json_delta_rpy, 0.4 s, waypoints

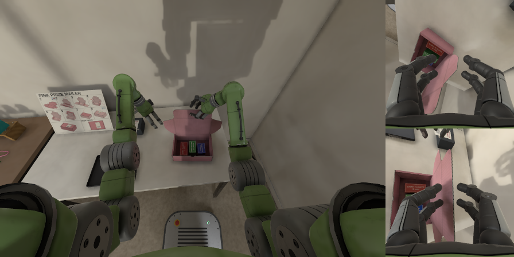R 616 -9 305, 35 58 -73, 90 -1 43, 28, tips 18 -22 147, 18 22 147, -18 22 147, -18 -22 147. L 588 208 244, 0 -31 -95, 82 54 -17, 52, tips 18 34 147, 18 -34 146, -18 -34 147, -18 34 146. Base. Head 0 52. Camera 108 0 799, 61 0 -79, 0 -100 0

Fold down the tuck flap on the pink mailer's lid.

{"right": {"position": {"x": 2.8, "y": 0.5, "z": -1.1}, "thumb": {"thumb_x": 0.0, "thumb_y": 0.1, "thumb_z": 0.3}, "index": {"index_x": 0.0, "index_y": -0.3, "index_z": 0.0}, "middle": {"middle_x": 0.0, "middle_y": -0.2, "middle_z": 0.0}, "ring": {"ring_x": 0.0, "ring_y": 0.1, "ring_z": -0.5}}, "left": {"position": {"x": 1.3, "y": 0.3, "z": -0.8}, "thumb": {"thumb_x": 0.0, "thumb_y": 0.2, "thumb_z": 0.0}, "index": {"index_x": 0.0, "index_y": 0.1, "index_z": 0.0}, "middle": {"middle_x": 0.0, "middle_y": -0.5, "middle_z": 0.0}, "ring": {"ring_x": 0.0, "ring_y": 0.6, "ring_z": 0.1}}, "base": {"forward": -0.2, "left": -0.1, "turn_left": 0.0}}
